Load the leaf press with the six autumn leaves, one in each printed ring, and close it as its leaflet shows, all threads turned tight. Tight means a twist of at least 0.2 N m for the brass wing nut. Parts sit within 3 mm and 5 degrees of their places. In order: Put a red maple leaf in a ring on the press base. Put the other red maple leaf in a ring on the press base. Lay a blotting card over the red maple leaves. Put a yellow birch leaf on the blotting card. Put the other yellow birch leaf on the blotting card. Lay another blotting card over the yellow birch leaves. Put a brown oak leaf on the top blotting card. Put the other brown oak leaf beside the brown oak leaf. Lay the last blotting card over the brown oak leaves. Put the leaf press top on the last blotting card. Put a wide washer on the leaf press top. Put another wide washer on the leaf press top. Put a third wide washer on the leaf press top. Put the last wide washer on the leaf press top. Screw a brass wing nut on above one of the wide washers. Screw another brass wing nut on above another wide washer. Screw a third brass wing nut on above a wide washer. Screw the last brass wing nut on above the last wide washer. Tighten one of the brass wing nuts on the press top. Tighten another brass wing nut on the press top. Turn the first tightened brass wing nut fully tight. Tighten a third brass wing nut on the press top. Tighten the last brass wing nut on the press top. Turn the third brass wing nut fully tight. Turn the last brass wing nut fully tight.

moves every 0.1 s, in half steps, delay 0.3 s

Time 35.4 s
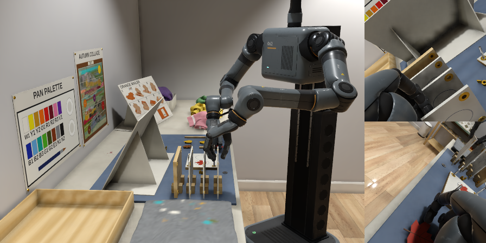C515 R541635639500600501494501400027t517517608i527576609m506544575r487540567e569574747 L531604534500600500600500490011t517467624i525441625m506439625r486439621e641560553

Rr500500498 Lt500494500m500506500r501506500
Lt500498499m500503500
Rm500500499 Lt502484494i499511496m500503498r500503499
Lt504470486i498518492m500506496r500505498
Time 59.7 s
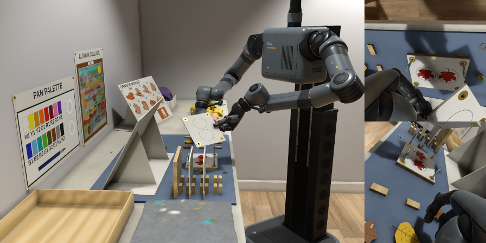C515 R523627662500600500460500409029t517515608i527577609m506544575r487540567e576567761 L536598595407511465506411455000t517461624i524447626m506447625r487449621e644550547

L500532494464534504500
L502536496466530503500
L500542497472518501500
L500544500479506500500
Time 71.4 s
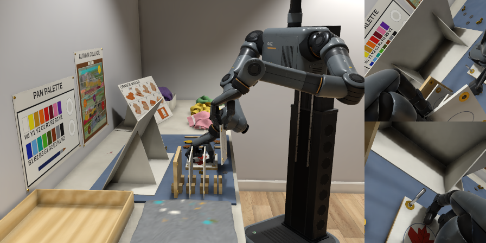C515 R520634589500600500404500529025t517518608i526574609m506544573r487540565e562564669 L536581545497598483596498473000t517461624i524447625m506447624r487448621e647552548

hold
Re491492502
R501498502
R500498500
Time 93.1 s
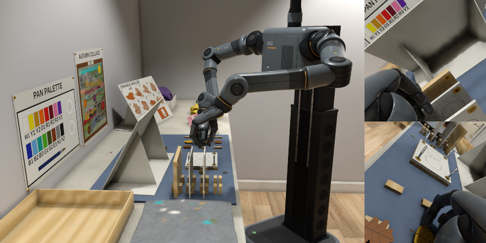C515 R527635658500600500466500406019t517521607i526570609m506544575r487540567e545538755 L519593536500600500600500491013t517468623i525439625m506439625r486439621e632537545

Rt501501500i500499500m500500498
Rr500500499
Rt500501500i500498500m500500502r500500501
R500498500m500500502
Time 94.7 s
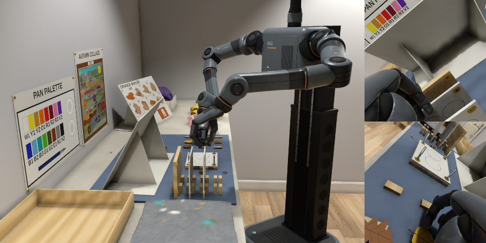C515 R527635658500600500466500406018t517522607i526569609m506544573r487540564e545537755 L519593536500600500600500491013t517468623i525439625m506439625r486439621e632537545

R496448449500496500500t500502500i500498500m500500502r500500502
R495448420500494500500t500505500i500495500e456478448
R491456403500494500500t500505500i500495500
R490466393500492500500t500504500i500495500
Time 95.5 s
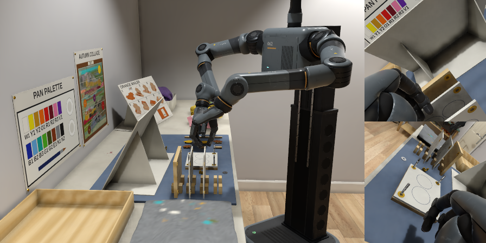C515 R524619631500600500473500404008t518528608i525561609m506544575r487540566e532532736 L519593536500600500600500491013t517468623i525439625m506439625r486439621e632537544

Rt500503500i500495500
Rt500504500i500495500
Rt500504500i500495500
R502500499t500505500
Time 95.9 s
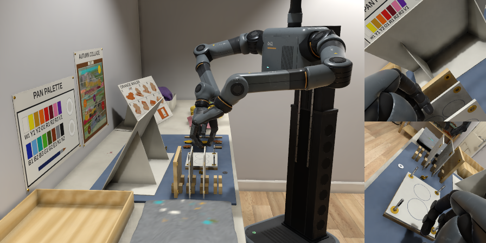C515 R524618627500600500473500404002t518531608i525555609m506544575r487540566e531533733 L520593536500600500600500491013t517468623i525439625m506439625r486439621e632537544

Rt500505500
Rt500505500
R501498504t500500499i501506500
R500492521500502500500t500493500i501511500
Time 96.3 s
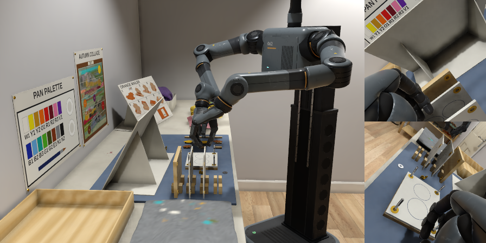C515 R524619627500600500473500404000t518536608i524550609m506544575r487540566e531533733 L519593536500600500600500491013t517468623i525439625m506439625r486439621e632537544

R498488541500506500500t500487500i502516500
R498494565500510500500t500485499i502517500
R499504582500510500500t500485500i502516500
R500516589500512500500t500489501
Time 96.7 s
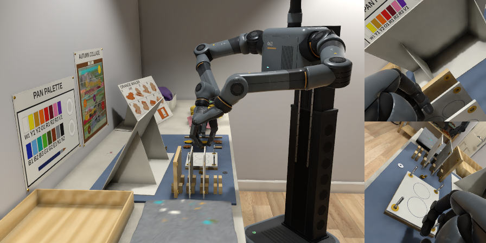C515 R524617631500600500471500404004t517532608i525561609m506544575r487540566e533531737 L519593536500600500600500491013t517468623i525439625m506439625r486439621e632537544

R499526588500512500500t500494501
R498534581502510499500
R499536572502510499500
R498534557500508500500
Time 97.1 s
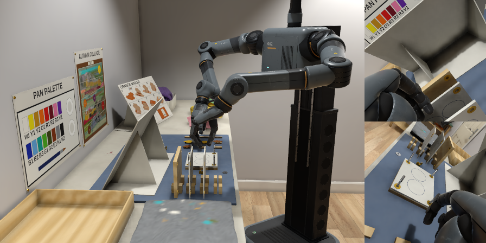C515 R523620650500600500463500407027t517517608i527576609m506544575r487540566e540530752 L519593536500600500600500491013t517468623i525439625m506439625r486439621e632537544

R500528540500506500500
R500514518
R498506507500502500500
hold
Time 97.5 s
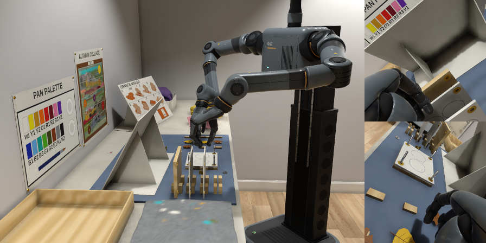C515 R523627662500600500457500410027t517517608i527577609m506544575r487540566e546531759 L519593536500600500600500491013t517468623i525439625m506439625r486439621e632537544

R502500499
hold
hold
R498516494500502500500
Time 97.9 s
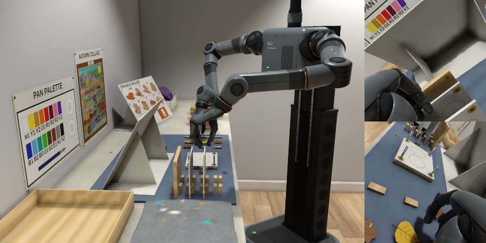C515 R523628663500600500457500410027t517517608i527577609m506544575r487540566e547531760 L519593536500600500600500491013t517468623i525439625m506439625r486439621e632537544

R495532488
R497536490500502500500
R498532494
R499526498
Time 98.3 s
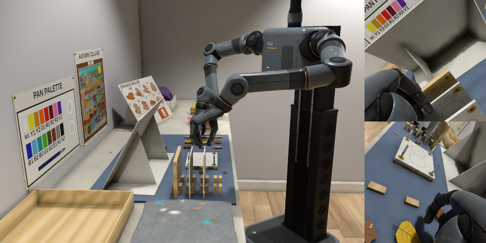C515 R523631662500600500456500410027t517517608i527577609m506544575r487540566e547534758 L520593536500600500600500491013t517468623i525439625m506439625r486439621e632537544

R500520500e499514493
Re499506496
R500504500
hold
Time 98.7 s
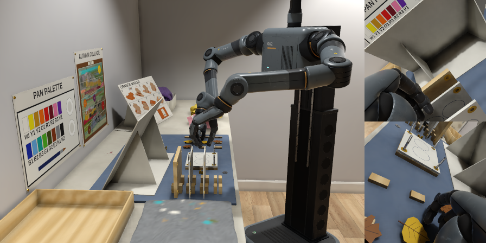C515 R522637661500600500455500411027t517517608i527577609m506544575r487540566e547539756 L519593536500600500600500491013t517468623i525439625m506439625r486439621e632537544

hold
R503486500t500500499
R506474498
R518478490
R530494485
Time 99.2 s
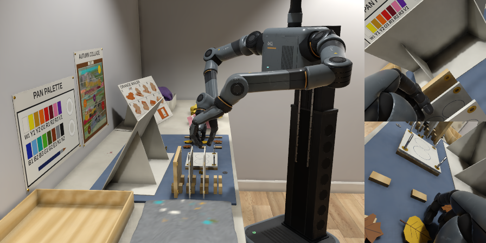C515 R522637661500600500455500411027t517516608i527576609m506544575r487540566e547539756 L520593536500600500600500491013t517468623i525439625m506439625r486439621e632537544

R524508488
R509514495
R502512499
hold
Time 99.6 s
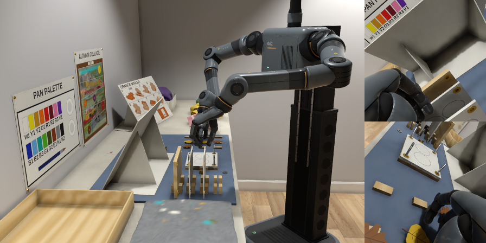C515 R526633659500600500455500411027t517517607i527576609m506544575r487540566e547538757 L519593536500600500600500491013t517468623i525439625m506439625r486439621e632537544

hold
hold
Rt500505501i500495500
hold
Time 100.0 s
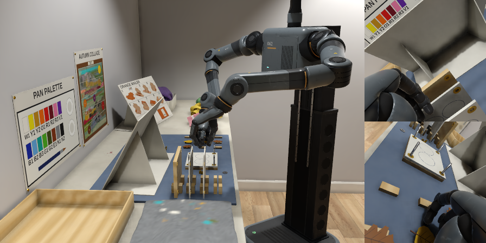C515 R527636658500600500455500411027t517517607i527576609m506544575r487540566e547540756 L519593536500600500600500491013t517468623i525439625m506439625r486439621e632537544

Rt500504500i500495499
Rt500503500i500495500
Ri500495500
Rt500498500i500499500
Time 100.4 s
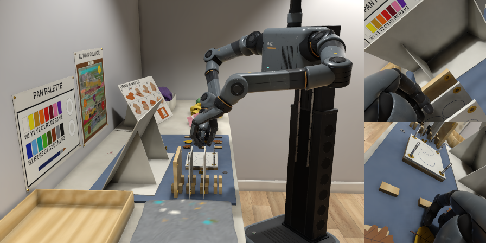C515 R527635658500600500455500411021t518521608i526572609m506544575r487540566e547540756 L519593536500600500600500491013t517468623i525439625m506439625r486439621e632537544

Ri500501499m500500499r500500499
hold
Rt500501500i500499500m500500498r500500498
R500500500
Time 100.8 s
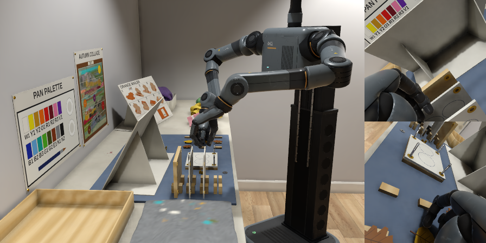C515 R527635658500600500455500411020t517520608i526570609m506544575r487540566e547540756 L520593536500600500600500491013t517468623i525439625m506439625r486439621e632537544

Ri500498500
hold
hold
hold
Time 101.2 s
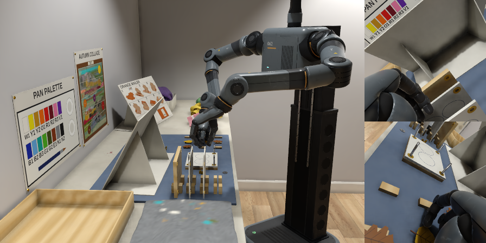C515 R527635658500600500455500411020t517520608i526570609m506544573r487540565e547540756 L519593536500600500600500491013t517468623i525439625m506439625r486439621e632537544

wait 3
R500498500
R500496500
R500492500
R500486500i500499500
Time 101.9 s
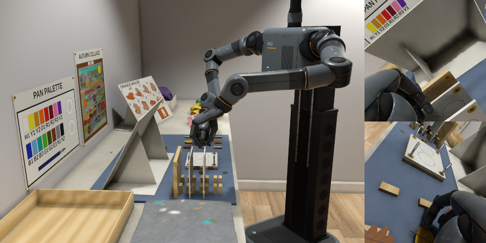C515 R527635658500600500455500411020t517520608i526570609m506544573r487540564e547540756 L519593536500600500600500491013t517468623i525439625m506439625r486439621e632537544

R500476497
R499460477500498500500t500501499
R497448450500494500500i500499500e467474470
R493450421500490500500
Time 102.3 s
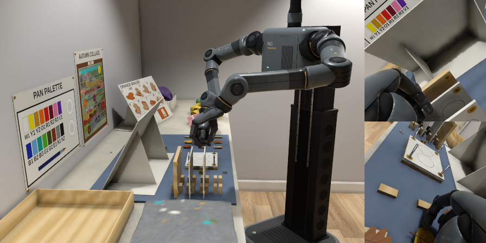C515 R527633658500600500455500411019t517521608i526569609m506544573r487540564e547538757 L519593536500600500600500491013t517468623i525439625m506439625r486439621e632537544

R489456401500488500500t500501500
R490466393500488500500
R492474392500488500500
R490480390500488500500
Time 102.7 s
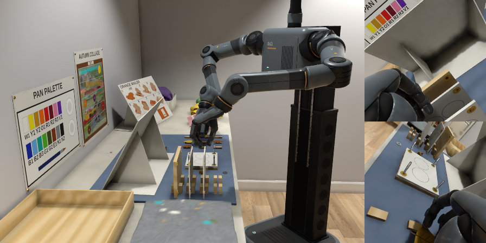C515 R526624649500600500459500409019t517521607i526569609m506544573r487540564e541535751 L519593536500600500600500491013t517468623i525439625m506439625r486439621e632538544

R489484388500486500500e467498399
R490492387500486500500e474496396
R490498387498488501500e484502392
R492504392498488501500
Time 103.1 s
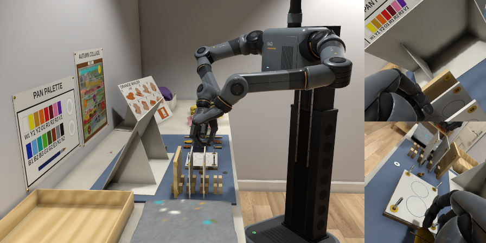C515 R524618625500600500467500405019t517521608i526569609m506544573r487540564e532536732 L519593536500600500600500491013t517468623i525439625m506439625r486439621e632538544

R490510398498488501500
R492514417498492501500
R495516441498494501500
R497510471
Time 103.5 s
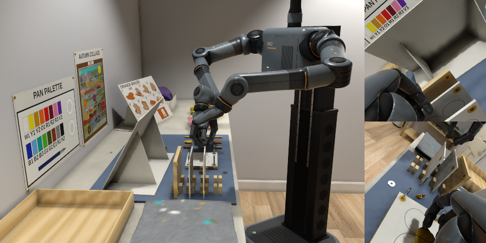C515 R522618601500600500477500403018t517521608i526569609m506544573r487540564e528536709 L519593536500600500600500491013t517468623i525439625m506439625r486439621e632537544

hold
hold
hold
hold
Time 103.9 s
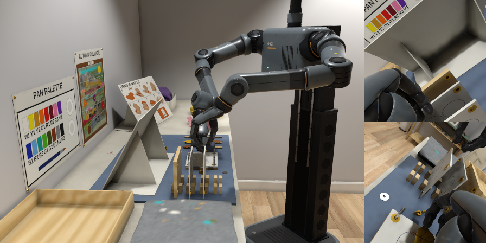C515 R521621587500600500482500402018t517521608i526569609m506544573r487540564e530537695 L519593536500600500600500491013t517468623i525439625m506439625r486439621e632537544

hold
R500520500500500497500
R498538501499500496500
R498546501498498494500
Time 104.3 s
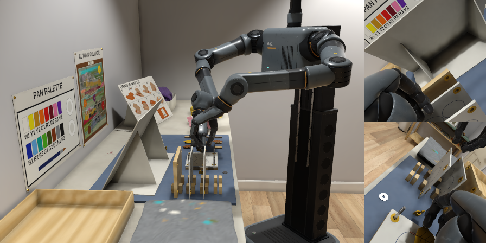C515 R521621588500600500482500402018t517521608i526569609m506544573r487540564e530537695 L519593536500600500600500491013t517468623i525439625m506439625r486439621e632537544

R498544501496498495500
R500536500
R500524500
R500510500500500500500
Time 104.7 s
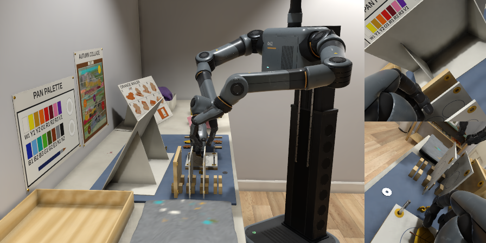C515 R521628588503600499483499401018t517521608i526569609m506544573r487540564e532542693 L519593536500600500600500491013t517468623i525439625m506439625r486439621e632537544

hold
hold
hold
Ri500500499
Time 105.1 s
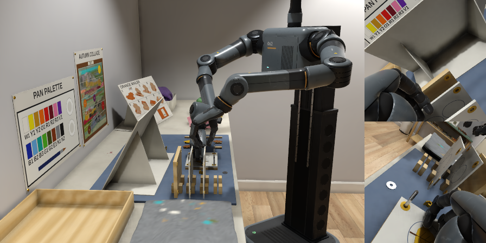C515 R521633587504600498483499401018t517522608i526569609m506544573r487540564e533544692 L519593536500600500600500491013t517468623i525439625m506439625r486439621e632537544

Rt500499500i500502500m500500501r500500502
Ri500503500m500500502
Rr500500502
Rt500499500
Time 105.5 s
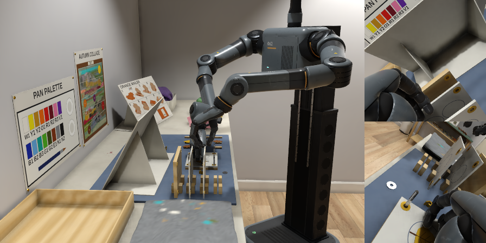C515 R521633587504600498483499401018t517522608i526569609m506544573r487540564e533544692 L519593536500600500600500491013t517468623i525439625m506439625r486439621e632537544

Rm500500501
hold
hold
R500490500t500495500i500504500
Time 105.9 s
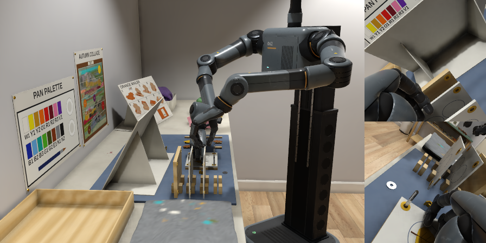C515 R521633587504600498483499401021t517521607i526572609m506544574r487540567e533544692 L519593536500600500600500491013t517468623i525439625m506439625r486439621e632537544

R500476503t500494500e490480503
R498454510t500496500
R495440525t500499500
R487444559
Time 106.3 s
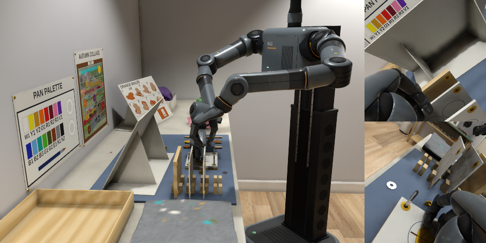C515 R521632587504600498483499401022t517519607i526573609m506544575r487540567e533544692 L519593536500600500600500491013t517468623i525439625m506439625r486439621e632537544

R480462591501498502500
R477478609
R477490612e494460589
R477498612503500500500e502460585
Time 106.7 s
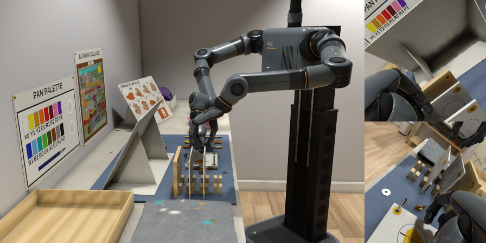C515 R520621593503600498483498401027t517516607i527576609m506544575r487540567e529536701 L520593536500600500600500491013t517468623i525439625m506439625r486439621e632537544

R476500610
R476508610503498500500
R476510610
R476516610
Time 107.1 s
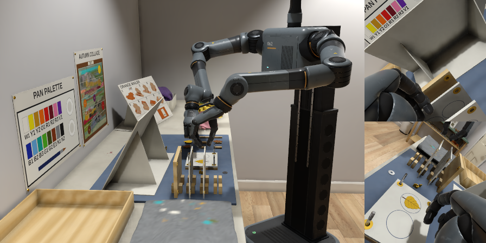C515 R513618620502600499483499401027t517516607i527576609m506544575r487540567e528527725 L519593536500600500600500491013t517468623i525439625m506439625r486439621e632537544

R476520607501498502500
R478524603
R480528596
R482528578
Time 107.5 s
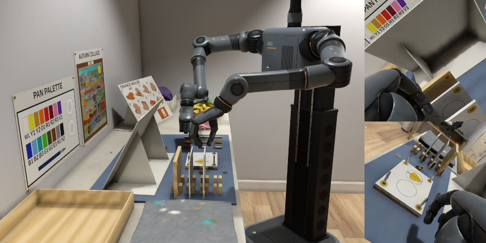C515 R508621644501600499484499401027t517516607i527576609m506544575r487540567e532520739 L519593536500600500600500491013t517468623i525439625m506439625r486439621e632537544

R487524556
R495514528503500500500
hold
hold
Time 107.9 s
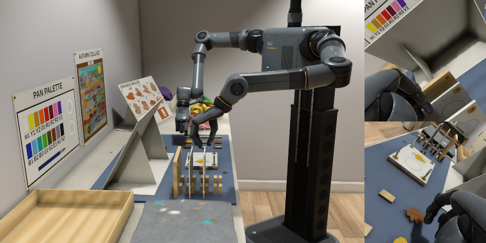C515 R503626662500600499485499401027t517516607i527576609m506544575r487540567e533513742 L519593536500600500600500491013t517468623i525439625m506439625r486439621e632537544

R500500500
R502504499 L500502500
R516518491 L502516499
R530532485 L502532496
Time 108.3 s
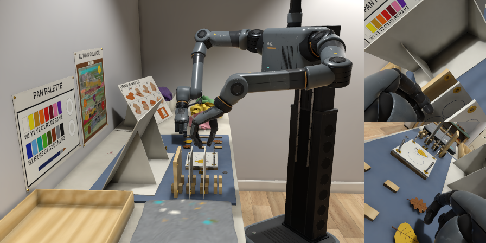C515 R503627664500600500485500401027t517516607i527576609m506544575r487540567e533513742 L519593536500600500600500491013t517468623i525439625m506439625r486439621e632537544

R525536492 L502538499
R512532495 L502536499
R504520499 L500534500
L500528497
